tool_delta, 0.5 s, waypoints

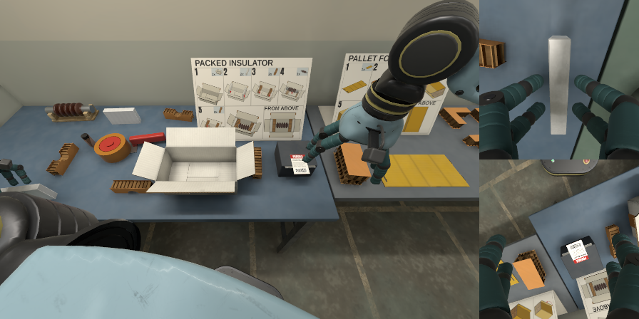R 209 313 222, 0 100 0, -92 0 38, 112, tips 19 -66 131, 19 66 131, -19 66 131, -19 -66 131. L -675 510 258, 0 100 0, 16 0 -99, 32, tips 19 24 131, 19 -25 131, -19 -25 131, -19 24 131. Base. Head 23 54. Camera 1406, 0 81 58, 100 0 0

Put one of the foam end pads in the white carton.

R500500500500500500500 L500500507500500500484t500491500i500509500m500509500r500491500
